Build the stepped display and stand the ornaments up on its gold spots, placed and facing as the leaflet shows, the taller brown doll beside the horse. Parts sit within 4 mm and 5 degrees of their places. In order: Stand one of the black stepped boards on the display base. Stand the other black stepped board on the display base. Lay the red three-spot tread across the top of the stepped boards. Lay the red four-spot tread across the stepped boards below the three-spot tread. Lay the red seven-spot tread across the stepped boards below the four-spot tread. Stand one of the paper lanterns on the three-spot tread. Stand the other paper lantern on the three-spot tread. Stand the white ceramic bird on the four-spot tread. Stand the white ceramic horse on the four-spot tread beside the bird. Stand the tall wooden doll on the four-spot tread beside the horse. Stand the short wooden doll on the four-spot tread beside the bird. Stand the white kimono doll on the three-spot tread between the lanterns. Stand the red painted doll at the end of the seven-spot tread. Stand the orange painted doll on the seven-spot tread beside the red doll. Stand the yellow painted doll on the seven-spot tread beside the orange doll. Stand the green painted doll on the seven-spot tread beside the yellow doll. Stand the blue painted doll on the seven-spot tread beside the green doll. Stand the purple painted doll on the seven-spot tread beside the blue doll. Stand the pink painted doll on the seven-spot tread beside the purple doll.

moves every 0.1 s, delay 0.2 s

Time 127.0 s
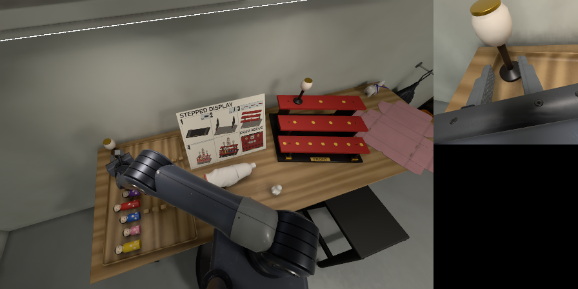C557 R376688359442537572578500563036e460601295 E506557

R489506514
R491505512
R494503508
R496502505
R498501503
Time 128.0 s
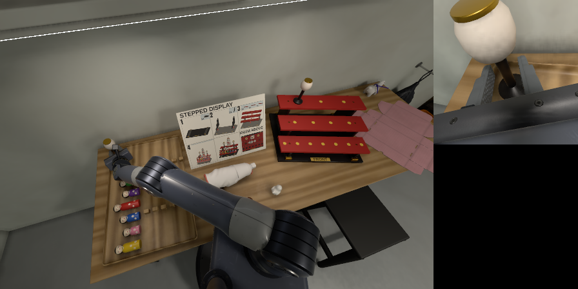C557 R369693367442538572578501563036e461615298 E506557

hold
hold
hold
hold
hold
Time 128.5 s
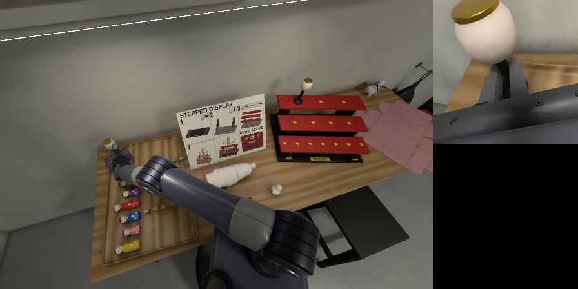C557 R368693367441538572578501563012e461614298 E506557

R502491499
R503483499500500499500
R509476498498500497500
R518474496496499494500
R526469493495499492500
R533464491494499491500
R537461491494499492500
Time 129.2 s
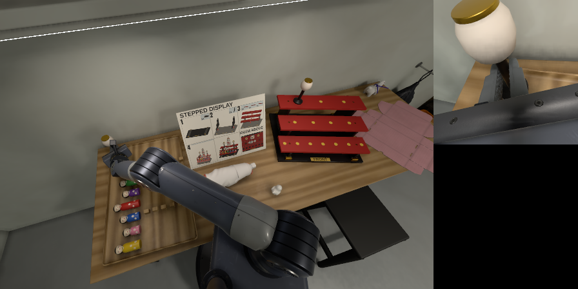C557 R374682366443544569577498564012e463594299 E506557

R538459491495499493500
R537460490495499494500
R537460490495499496500
R538461492495499497500
R540462492496499497500
